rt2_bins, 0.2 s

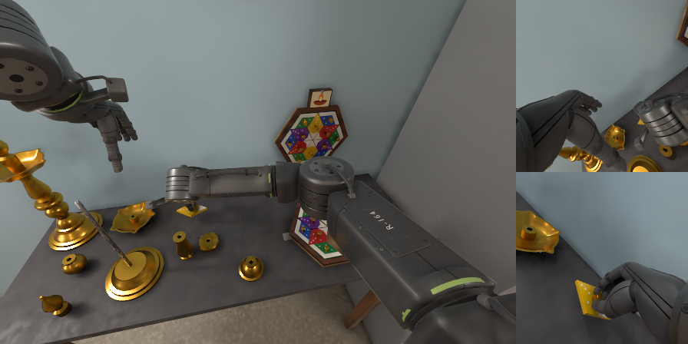R 590 78 69, 1 0 -100, 100 5 1, 6, tips 13 31 104, 20 50 105, 5 48 105, -8 34 51, -18 33 46. L 502 139 342, 0 0 -100, -100 0 0, 81, tips 13 10 103, 18 -89 104, 3 -90 105, -11 -90 102, -24 -88 86. Base. Camera 143 -23 554, 74 -18 -65, -23 -97 0

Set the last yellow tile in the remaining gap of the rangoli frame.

0 110 88 129 126 128 170 255 128 128 128 128 128 128 128 128 128 128 128 128 128 128 128 128 128 128 128 128 128 0 128 128 128 128 128 128 128 128 128 128 128 128 128 128 128 128 128 128
